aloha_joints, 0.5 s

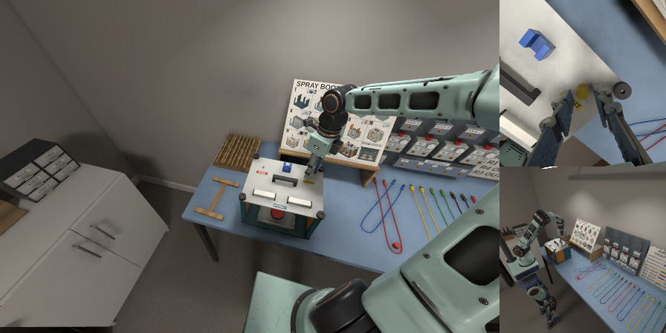R joints 48 41 73 111 -45 63 -16, 467 48 220, 0 0 -100, 87 -50 0, 32. Torso joints 439. Base. Head 15 49. Camera -5 156 732, 64 18 -75, 27 -96 0
[0.829, 0.720, 1.266, 1.936, -0.781, 1.104, -0.282, 0.23, 0.439, 0.000, 0.000, 0.000, 0.269, 0.848]

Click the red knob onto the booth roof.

[1.152, 0.711, 1.390, 2.040, -0.800, 1.114, -0.561, 0.27, 0.438, 0.000, 0.000, 0.000, 0.268, 0.848]
